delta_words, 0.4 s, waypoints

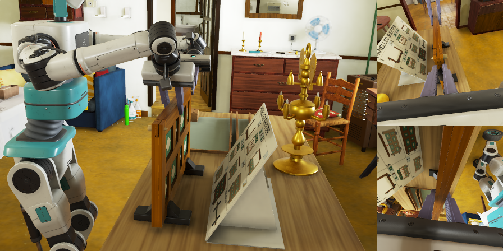R -33 279 1087, 9 79 60, -99 0 15, 25. L 7 282 1359, -11 55 -83, -99 1 13, 14. Base. Camera 546, 1 29 96, 100 -3 0

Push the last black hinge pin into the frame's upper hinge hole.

R left 1 down 10 near 1 tipaway 0 close 25 L down 29 away 3 tipaway 2 close 13 B500500500
